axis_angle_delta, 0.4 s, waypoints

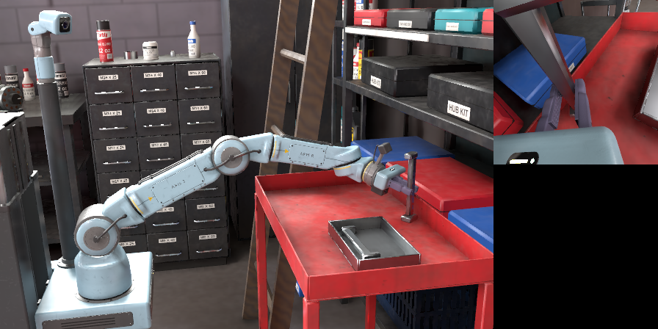R 863 -153 889, 59 -77 -24, -79 -61 1, 20. Base. Camera 286 -1366 1349, 13 95 -28, 99 -14 -4

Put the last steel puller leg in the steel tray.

position: -0.3 0.4 0.4; rotation: 0.97 0.04 -0.26 1.9; gripper: 0.0
base: 0.0 0.0 0.0
